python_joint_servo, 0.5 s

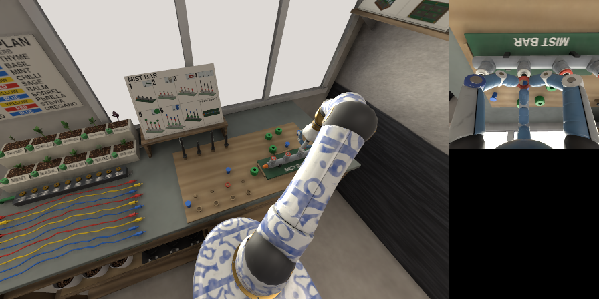R joints 60 45 12 79 -3 52 -110, 433 -436 869, 13 1 -99, 50 86 7, 19, tips 0 -19 132, 16 9 132, -14 8 133. Torso joints 493. Base. Camera 14 125 1515, 62 -22 -75, -34 -94 0
arm.servo_j([1.042, 0.791, 0.211, 1.374, -0.052, 0.907, -1.912])
arm.gripper.move(0.019)
arm.move_thumb(0.000, -0.019, 0.132)
arm.move_index(0.016, 0.009, 0.132)
arm.move_middle(-0.014, 0.008, 0.133)
torso.move(0.493)
base.move(0.000, 0.000, 0.000)

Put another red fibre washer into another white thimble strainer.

arm.servo_j([1.039, 0.819, 0.208, 1.385, -0.056, 0.868, -1.910])
arm.gripper.move(0.004)
arm.move_thumb(0.000, -0.017, 0.131)
arm.move_index(0.013, 0.007, 0.131)
arm.move_middle(-0.012, 0.007, 0.131)
